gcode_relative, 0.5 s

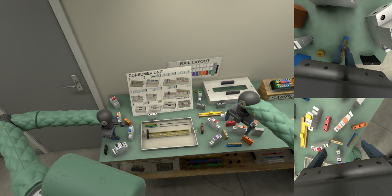R 620 -483 132, 0 0 -100, -64 -77 0, 110. L 529 225 20, 0 1 -100, -100 6 0, 13. Camera 9 -181 992, 65 19 -73, 18 -98 -10

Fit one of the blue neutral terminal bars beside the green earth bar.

T2 G91 G1 X1.0 Y-2.5 Z32.3 A0.0 B0.0 C0.0 S0.0
